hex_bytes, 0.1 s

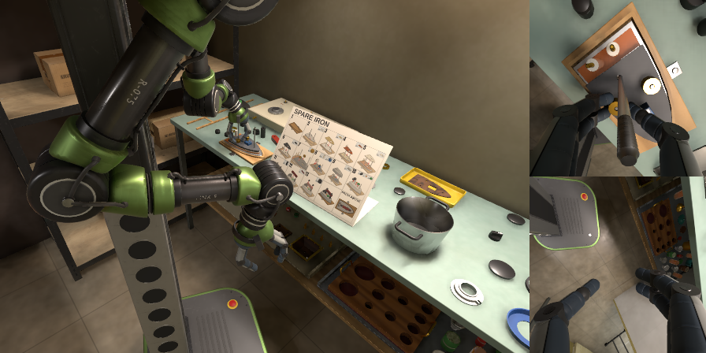R 31 623 514, 29 95 10, 89 -31 33, 49, tips 0 -34 146, 12 32 147, -12 32 147. L -88 721 1282, -1 100 0, 100 1 5, 16, tips 0 18 144, 12 -14 146, -12 -16 147. Base. Camera 775, 3 59 81, 100 -4 0

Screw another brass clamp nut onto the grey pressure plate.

8008008008008008009B78008008008008008008008008008008008007FD7F557DDBD800800800800800800800800800800800800
